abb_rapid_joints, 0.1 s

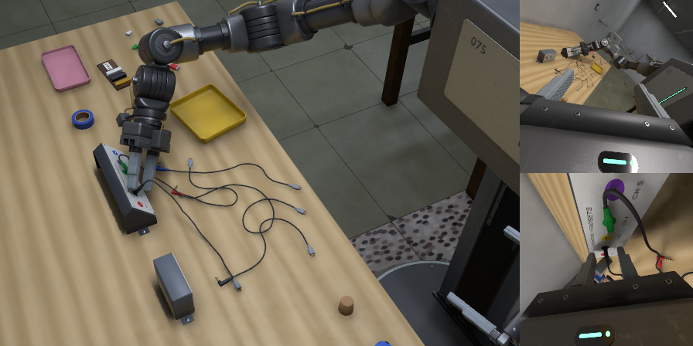R joints 42 44 -24 65 -68 2 -38, 651 -368 67, 48 62 -62, -63 -24 -74, 38. L joints -4 58 26 141 -45 33 -73, 345 233 343, 21 -98 -7, -88 -21 43, 110. Torso joints 736. Camera 854 529 1111, -31 -58 -75, -88 47 0
T_ROB_R: MoveAbsJ [42.3,44.0,-24.0,65.1,-68.0,1.6,-37.9], vmax, fine, tool0;
T_ROB_R: g_MoveTo 38.1;
T_ROB_L: MoveAbsJ [-4.0,58.5,25.5,141.1,-45.0,32.9,-73.2], vmax, fine, tool0;
T_ROB_L: g_MoveTo 110.0;
Set_torso [735.9];

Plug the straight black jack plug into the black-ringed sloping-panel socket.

T_ROB_R: MoveAbsJ [41.8,45.8,-23.2,66.4,-69.1,2.6,-37.2], vmax, fine, tool0;
T_ROB_R: g_MoveTo 50.2;
T_ROB_L: MoveAbsJ [-4.0,58.5,25.5,141.2,-45.0,32.9,-73.1], vmax, fine, tool0;
